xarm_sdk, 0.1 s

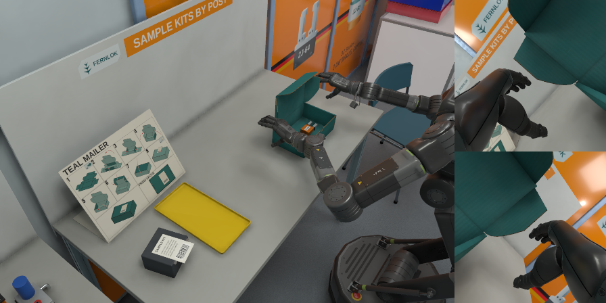R 606 -215 126, 74 -7 -67, 66 23 71, 85, tips 15 -2 125, 21 96 126, 4 100 125, -12 101 122, -28 100 104. L 607 211 126, 75 7 -66, -66 23 -72, 88, tips 16 3 125, 21 -99 126, 4 -101 125, -13 -101 122, -28 -99 105. Base. Camera -64 1257 1125, 49 -57 -66, -77 -64 -2
right.set_servo_cartesian([605.6, -215.4, 125.8, 133.0, 12.6, 96.0])
right.set_gripper_position(756)
right.move_thumb(15.0, -2.3, 124.6)
right.move_index(21.1, 95.6, 125.5)
right.move_middle(3.9, 100.4, 125.1)
right.move_ring(-12.3, 101.3, 122.1)
right.move_little(-27.9, 100.4, 104.3)
left.set_servo_cartesian([607.1, 210.7, 126.4, -132.8, 12.5, -96.0])
left.set_gripper_position(782)
left.move_thumb(15.5, 3.4, 124.5)
left.move_index(21.1, -98.9, 125.5)
left.move_middle(3.9, -100.9, 125.4)
left.move_ring(-12.8, -101.0, 121.7)
left.move_little(-27.6, -99.2, 105.0)
base.move(0.0, 0.0, 0.0)

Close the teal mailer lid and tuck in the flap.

right.set_servo_cartesian([613.7, -214.5, 160.3, 138.6, 12.4, 91.4])
right.set_gripper_position(586)
right.move_thumb(15.0, 8.6, 124.5)
right.move_index(21.1, 83.8, 125.4)
right.move_middle(3.9, 88.5, 125.1)
right.move_ring(-12.3, 90.9, 121.6)
right.move_little(-28.0, 95.8, 106.6)
left.set_servo_cartesian([615.4, 209.2, 161.1, -138.6, 12.1, -91.1])
left.set_gripper_position(601)
left.move_thumb(15.0, -8.1, 124.4)
left.move_index(21.1, -87.1, 125.4)
left.move_middle(3.9, -88.9, 125.4)
left.move_ring(-12.8, -89.0, 121.7)
left.move_little(-27.6, -89.0, 108.9)
base.move(-0.1, -0.1, 0.0)
